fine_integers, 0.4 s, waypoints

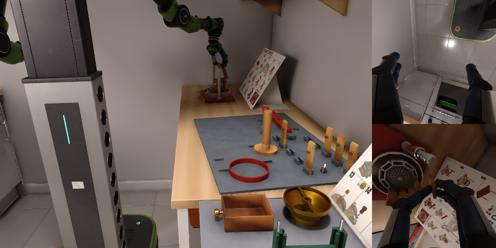R 571 -649 1063, 11 -42 -90, 54 -74 41, 3, tips 0 -11 145, 12 9 146, -12 9 146. L 192 219 985, 30 0 -95, -95 0 -30, 126, tips 0 75 145, 12 -74 147, -12 -74 147. Base. Camera -1119 -477 1339, 93 3 -36, 2 -100 -4
57137,-64867,106275,25728,7919,-317,336,0,-1125,14468,1152,922,14627,-1152,919,14630,19154,21926,98488,-20547,20609,-3101,12610,0,7515,14545,1152,-7405,14655,-1151,-7405,14655,0,0,0

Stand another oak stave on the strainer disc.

54935,-62362,102517,25587,9509,-30,0,0,-325,14168,1151,122,14227,-1152,19,14230,19104,21913,98496,-20536,20599,-3112,12610,0,7519,14543,1152,-7410,14652,-1152,-7410,14652,-3,-4,5
